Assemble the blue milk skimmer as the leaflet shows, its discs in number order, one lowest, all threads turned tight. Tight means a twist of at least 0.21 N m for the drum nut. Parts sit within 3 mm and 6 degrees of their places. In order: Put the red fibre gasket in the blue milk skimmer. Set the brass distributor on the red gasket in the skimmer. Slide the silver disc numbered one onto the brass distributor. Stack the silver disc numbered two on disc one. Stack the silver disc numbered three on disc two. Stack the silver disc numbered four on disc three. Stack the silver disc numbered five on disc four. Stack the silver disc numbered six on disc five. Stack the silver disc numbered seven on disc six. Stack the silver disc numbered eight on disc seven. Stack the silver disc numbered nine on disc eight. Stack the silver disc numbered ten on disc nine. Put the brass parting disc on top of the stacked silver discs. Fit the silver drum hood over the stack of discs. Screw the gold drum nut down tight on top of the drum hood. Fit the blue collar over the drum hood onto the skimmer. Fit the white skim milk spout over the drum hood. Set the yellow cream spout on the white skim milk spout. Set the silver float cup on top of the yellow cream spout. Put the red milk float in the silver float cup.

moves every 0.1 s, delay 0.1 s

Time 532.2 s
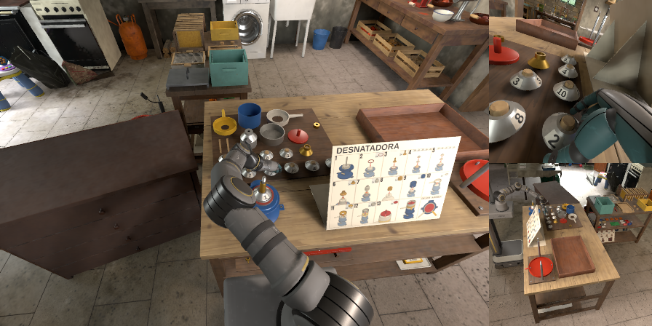C549 R524678396511590542598498478044t513501604i513578605m505536562e490600311 E494549

Rt500502500i500498500
Rt500502500i500498500m500500499
Rt499500500m500500501
Rt500502500i500498500m500500499
Ri500498500
R501497500m500500498
R501494500t500502500i500497500
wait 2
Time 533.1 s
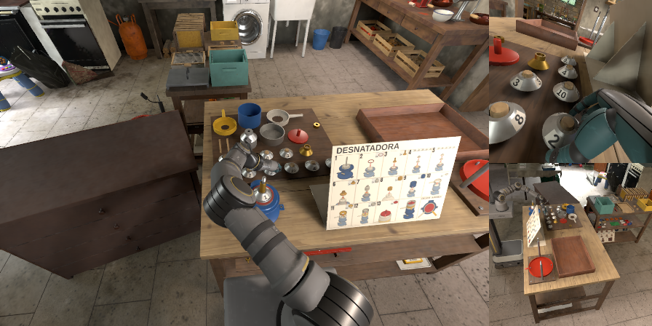C549 R524677396511590542598498478038t513504604i512574605m505536560e490600311 E494549

hold
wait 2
R501488500
R500475499
R500460497500501500500
R498451493
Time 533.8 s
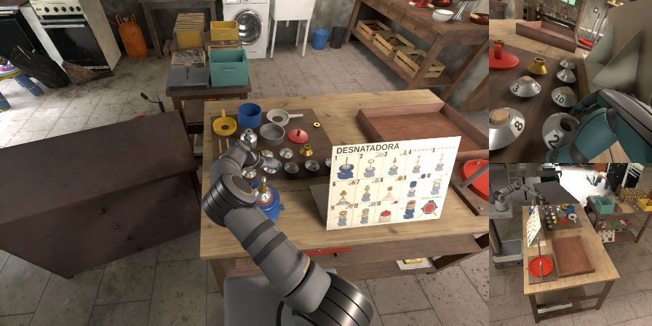C549 R525674396511590542598498478038t513504604i512574605m505536560e490598310 E494549

R496445484500502500500
R493443475500503500500
R491443466499504500500e498456466
R490444462499505500500
R489446458499505500500
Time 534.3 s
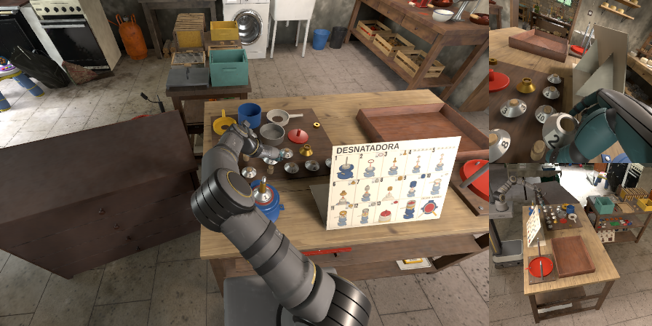C549 R522650388512590542597498475038t513504604i512574605m505536560e488583301 E494549

R488449455500506500500
R487457450500507500500
R485466446500507499500
R484482442499507499500
R484496443499507499500
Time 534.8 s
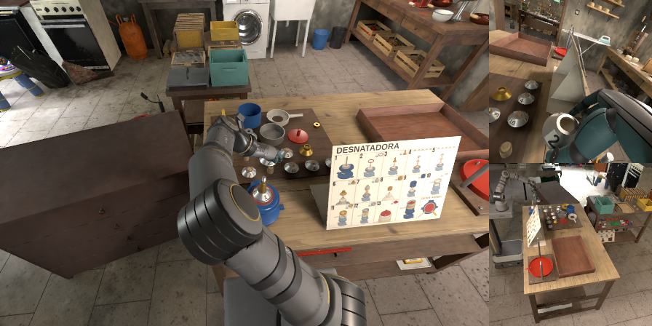C549 R516632368516590541595499467038t513504604i512574605m505536560e490567283 E494549

R488509455499506500500
R492516470
R497515485
hold
hold
